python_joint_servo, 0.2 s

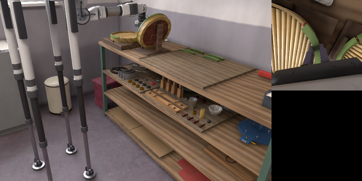R joints 15 93 -99 59 -82 84 17, 877 170 913, 0 1 -100, 46 -89 -1, 19. Torso joints 671. Base. Camera -405 -1391 1365, 56 70 -44, 79 -61 2
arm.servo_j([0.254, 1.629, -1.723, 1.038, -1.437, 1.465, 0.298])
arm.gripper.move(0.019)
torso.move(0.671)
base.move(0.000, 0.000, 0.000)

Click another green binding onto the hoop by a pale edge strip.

arm.servo_j([0.248, 1.629, -1.725, 1.028, -1.433, 1.472, 0.293])
arm.gripper.move(0.032)
